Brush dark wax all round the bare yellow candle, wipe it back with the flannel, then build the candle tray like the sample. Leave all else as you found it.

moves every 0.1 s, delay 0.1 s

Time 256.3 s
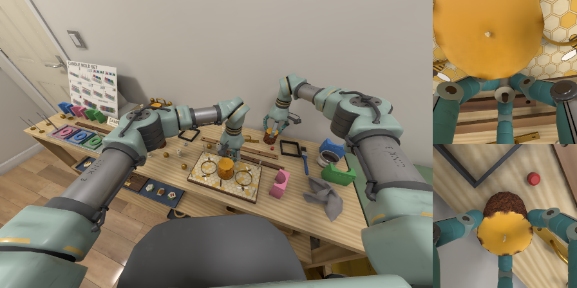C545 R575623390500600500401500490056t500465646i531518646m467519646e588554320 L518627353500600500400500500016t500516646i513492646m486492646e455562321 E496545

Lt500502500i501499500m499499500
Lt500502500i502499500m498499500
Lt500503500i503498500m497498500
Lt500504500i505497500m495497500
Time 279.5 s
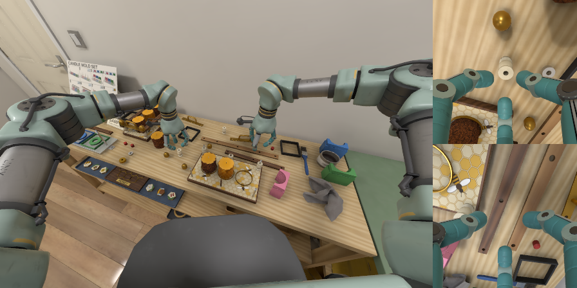C545 R547614358500600500551500586046t500469647i527516647m473516647e598533313 L458619366500600500451500587030t500523646i520489646m480488646e411550314 E496545

R500530500
R500518499
R499508498501499500500
hold
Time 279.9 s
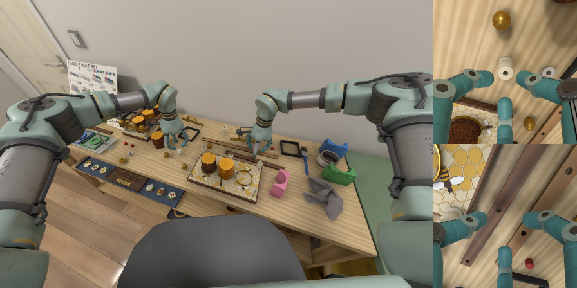C545 R547624359500600500540500592046t500469647i527516647m473516647e597539315 L458619366500600500451500587030t500523646i520489646m480488646e410550314 E496545

hold
R500499499500500500500
hold
hold
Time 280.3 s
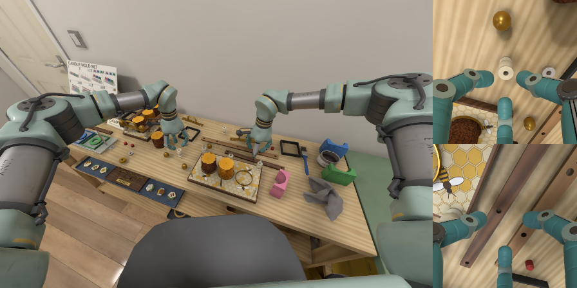C545 R547624359500600500539500592046t500469647i527516647m473516647e597539315 L458619366500600500451500587030t500523646i520489646m480488646e411550314 E496545

hold
hold
hold
R501498498 L501498498
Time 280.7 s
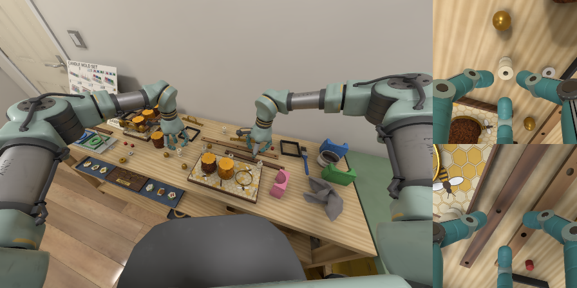C545 R547624359500600500539500592046t500469647i527516647m473516647e597539315 L458619366500600500451500587030t500523646i520489646m480488646e411550314 E496545

hold
hold
hold
hold
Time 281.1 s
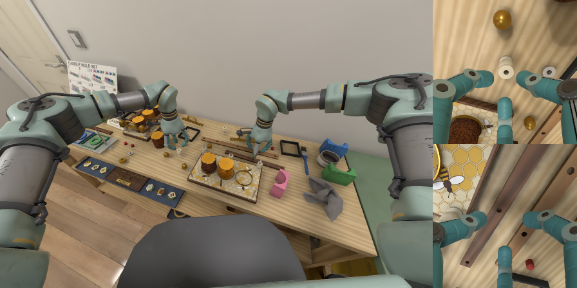C545 R547624359500600500539500592046t500469647i527516647m473516647e597539315 L458619366500600500451500587030t500523646i520489646m480488646e411550314 E496545

R500507499 L500506499
R500516500 L499513499
R500526500 L499522499
R500530500 L499526500
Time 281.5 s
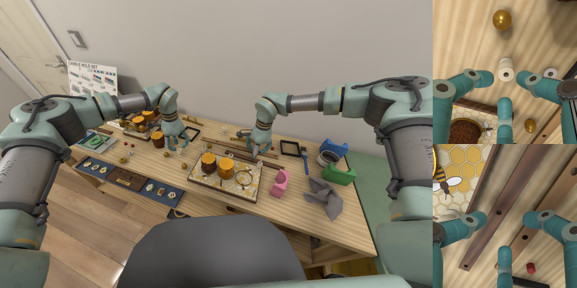C545 R547627359500600500539500592046t500469647i527516647m473516647e597541315 L458621366500600500451500587030t500523646i520489646m480488646e411551314 E496545

R500526499 L500525499
R500519499 L500521499
R500510499 L500512499
hold
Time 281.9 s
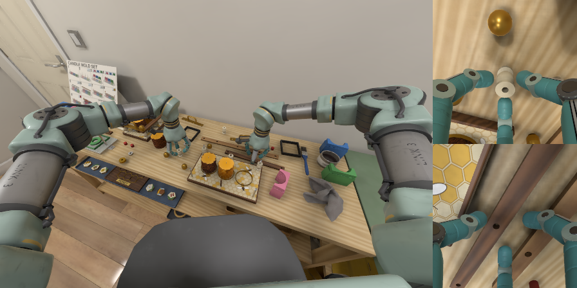C545 R547636359500600500539500592046t500469647i527516647m473516647e596546317 L458630366500600499451500587030t500523646i520489646m480488646e411556314 E496545

hold
R500501498
L500499499
Ri501500500
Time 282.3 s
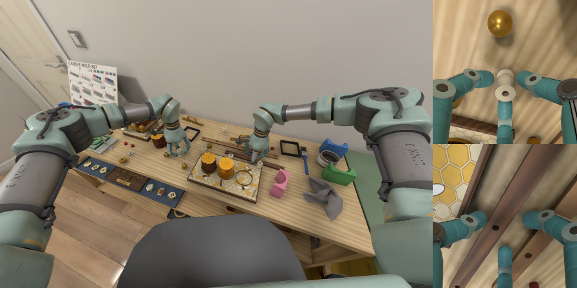C545 R547636359500600500539499592046t500469646i526516646m473516647e596547317 L458631366500600500451500587030t500523646i520489646m480488646e412558315 E496545

Rt500505500i496497500m504498500 Lt500495500i496502500m504502500
hold
Rt500505500 Lt500495500m504502500
Rt500505500i496498500m504497500 Lt500495500i496502500m504502500
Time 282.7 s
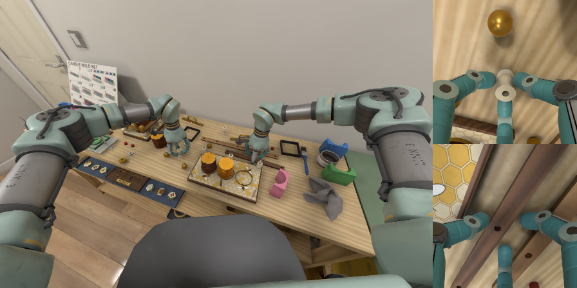C545 R547636359500600500539500592040t500473647i524514646m475515647e596547317 L458631366500600500451500587023t500519646i517490646m483490647e412558315 E496545

Rt500505500i496498500m504497500 Lt500495500m504502500
Rt500505500i496498500m504497500 Lt500498500i496502500m504503500
Rt500505500i496497500m504498500 Lt500496498i495503497m506504497
Rt500500499i496497500m502499500 Lt500491495i489507493m511507493
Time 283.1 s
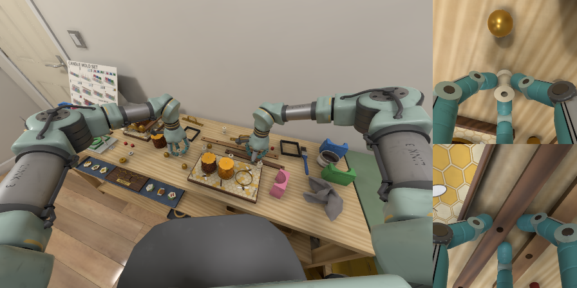C545 R547636359500600500539500592032t500476647i520512647m479512647e596547317 L458631366500600500451500587018t500516647i515491647m485491647e412558315 E496545

Ri495497500m499500500 Lt500487493i484510490m516509490
Ri495497500m499500500 Li485509492
Rt500507498i495497498m506497498 Li486509492
Rt500513496i490494494m513493494
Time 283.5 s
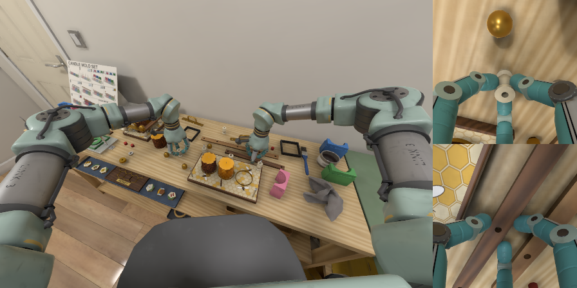C545 R547636360500600501539500592030t500475647i517510647m479512647e596547317 L458631366500600500451500587016t500515646i514492646m486491646e412558315 E496545

Rt500516494i485491491m517490492
Ri488490492m511491493
Ri491491494m508492495
Ri495492496m504492496
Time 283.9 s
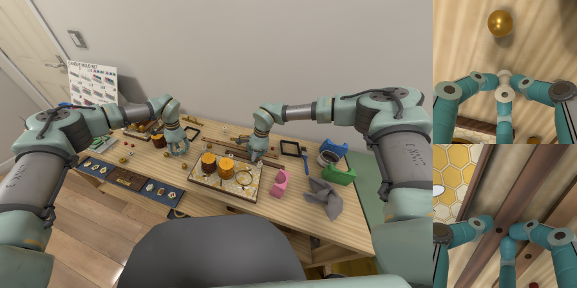C545 R547636359500600500539500592016t500477646i508509643m491510642e596547317 L458631366500600500451500587016t500515646i514492646m486491646e412558315 E496545

Rm504492497
hold
hold
R501497498 L500492499
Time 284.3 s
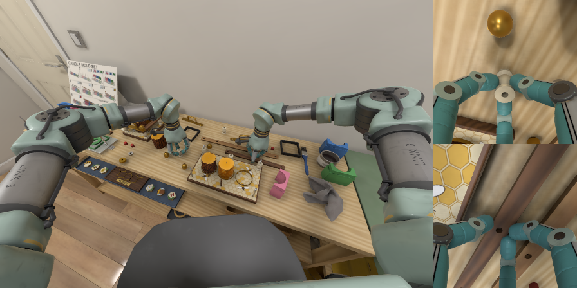C545 R547636359500600500539500592016t500477646i508509643m492510642e596547317 L458631366500600500451500587016t500515646i514492646m486491646e412558315 E496545

R501493498i496491496m503491497 L500484499
R501487498 L500471499
R500479498t500514494i498490497 L500459498
R499466499 L499447498
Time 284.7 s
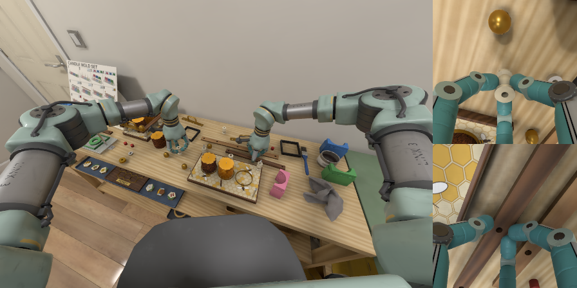C545 R548634359500600500540500592015t500478646i507509642m492509643e596546316 L458625366500600500451500587016t500515646i514492646m486491646e411555314 E496545

R499454499 L499440498
R499443499500501500500 L499441498m514510491
R498437498499504500500m502490497 L500447498
R495437496499515500500 L500459498
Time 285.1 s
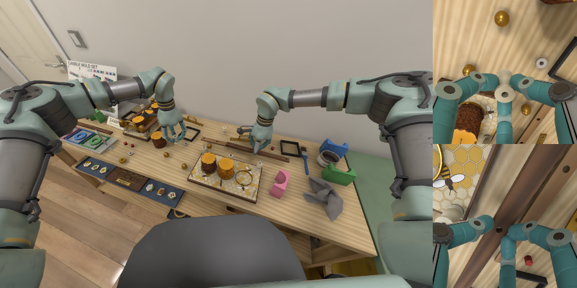C545 R547619359500600500540500592015t500478646i507509643m492509643e597538315 L458607366500600500451500587016t500515646i514492646m486492646e411544313 E496545

R490443495499528500500 L500470498
R486459493498539500500i499489497 L500483499
R484475493498546500500e488487502 L500491499
R483489492498549500500
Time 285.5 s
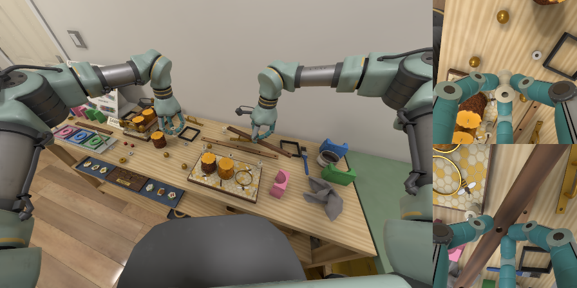C545 R544602358500600499567501574015t500477646i507509643m492509643e596528312 L458597366500600500451500587016t500515646i514492646m486492646e411537313 E496545

R483495493498550500500 L500498499501500500500
R483499492498551499500i500489497m501490497
R482499492498551499500
R482499492498551499500
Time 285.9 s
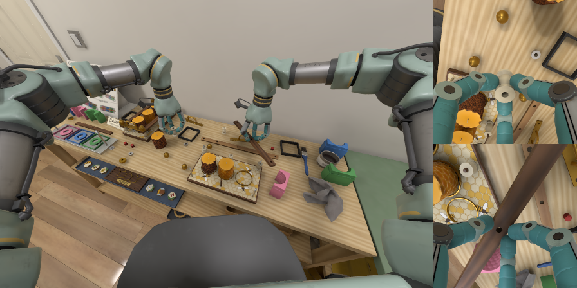C545 R539601356499600497597502526015t500477646i507509643m492509643e593527313 L458597366500600500451500587016t500515646i514492646m486492646e411537312 E496545

R482498492497551499500
R483499492497551499500
R483499492497551498500m500489497
R483499492497551498500
